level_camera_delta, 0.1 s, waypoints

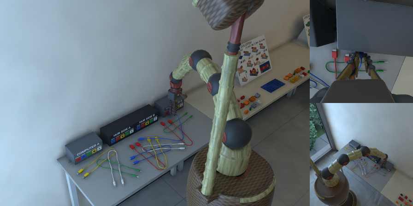R 161 1374 1709, 0 100 0, 66 0 76, 15. Base. Camera 1423, 2 61 79, 100 -3 0

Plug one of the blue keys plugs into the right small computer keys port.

R499499502501500500494 B500500500
